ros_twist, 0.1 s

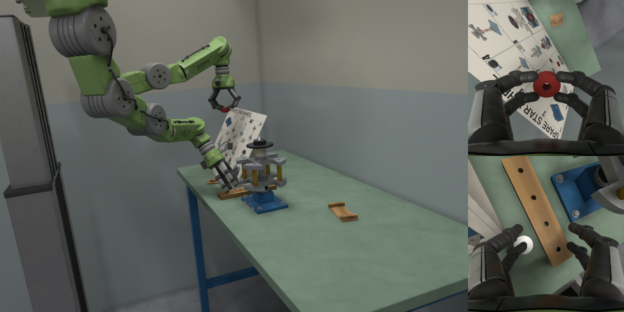R 502 74 36, 38 -41 -83, -41 -88 25, 72, tips 18 -44 146, 18 44 146, -18 44 146, -18 -43 147. L 585 327 279, 0 0 -100, -82 58 0, 24, tips 19 21 130, 18 -19 130, -18 -18 130, -18 21 131. Base. Camera 96 -1195 485, 31 92 -25, 94 -34 -8

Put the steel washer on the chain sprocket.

right_twist: {linear: {x: -0.024, y: 0.007, z: 0.000}, angular: {x: 0.00, y: 0.00, z: 0.00}}
right_gripper: {position: 0.072}
right_thumb: {thumb_x: 0.000, thumb_y: 0.000, thumb_z: 0.000}
right_index: {index_x: 0.000, index_y: 0.000, index_z: 0.000}
right_middle: {middle_x: 0.000, middle_y: 0.000, middle_z: 0.000}
right_ring: {ring_x: 0.000, ring_y: 0.000, ring_z: 0.000}
left_twist: {linear: {x: 0.000, y: 0.000, z: 0.000}, angular: {x: 0.00, y: 0.00, z: 0.00}}
left_gripper: {position: 0.009}
left_thumb: {thumb_x: 0.000, thumb_y: 0.000, thumb_z: 0.000}
left_index: {index_x: 0.000, index_y: 0.000, index_z: 0.000}
left_middle: {middle_x: 0.000, middle_y: 0.000, middle_z: 0.000}
left_ring: {ring_x: 0.000, ring_y: 0.000, ring_z: 0.000}
cmd_vel: {linear: {x: 0.000, y: 0.000}, angular: {z: 0.00}}
